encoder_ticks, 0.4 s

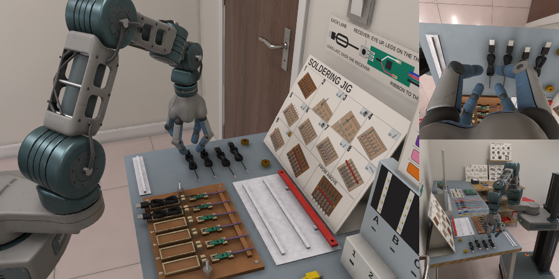R joints 8 -63 27 101 0 53 86, 454 304 875, 0 -1 -100, 86 -52 0, 42, tips 0 -30 158, 30 0 157, 0 31 158, -30 0 157. Torso joints 552. Base. Camera 454 -601 1459, 5 84 -53, 100 -7 -2
2135,1334,2353,3194,2051,2648,3025,42,0,-30,158,30,0,157,0,31,158,-30,0,157,552,0,0,2048

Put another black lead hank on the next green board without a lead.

2125,1345,2401,3192,2047,2598,3052,42,0,-30,158,31,0,157,0,31,158,-30,0,157,552,0,0,2048
